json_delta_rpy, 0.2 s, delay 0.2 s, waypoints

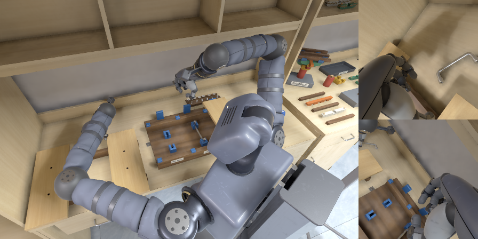R 361 -81 1135, 0 0 -100, 100 0 0, 10, tips 18 29 106, 18 65 108, 6 43 74, -10 40 66, -22 39 59. L 659 209 854, -1 0 -100, -73 -68 0, 44, tips 15 -4 123, 15 -82 117, 6 -44 75, -10 -40 66, -22 -39 60. Base. Camera -57 337 1624, 50 -47 -72, -68 -73 1

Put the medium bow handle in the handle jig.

{"right": {"position": {"x": -0.9, "y": 0.3, "z": -0.5}, "rotation": {"roll": -0.1, "pitch": 0.0, "yaw": -0.5}, "grip": 0.10, "thumb": {"thumb_x": 0.0, "thumb_y": 0.2, "thumb_z": 0.0}, "index": {"index_x": 0.0, "index_y": 0.0, "index_z": -0.1}, "middle": {"middle_x": -0.1, "middle_y": 0.0, "middle_z": 0.1}, "ring": {"ring_x": 0.0, "ring_y": -0.1, "ring_z": 0.0}, "little": {"little_x": 0.5, "little_y": -0.1, "little_z": -0.5}}, "left": {"position": {"x": 78.8, "y": -3.8, "z": -46.3}, "rotation": {"roll": 0.0, "pitch": -0.5, "yaw": 0.0}, "grip": 0.20, "thumb": {"thumb_x": 1.6, "thumb_y": -20.2, "thumb_z": -15.9}, "index": {"index_x": 0.8, "index_y": 12.0, "index_z": -8.7}, "middle": {"middle_x": 0.0, "middle_y": 0.0, "middle_z": -0.1}, "ring": {"ring_x": -0.1, "ring_y": 0.8, "ring_z": 0.4}, "little": {"little_x": 0.2, "little_y": 0.0, "little_z": -0.1}}}
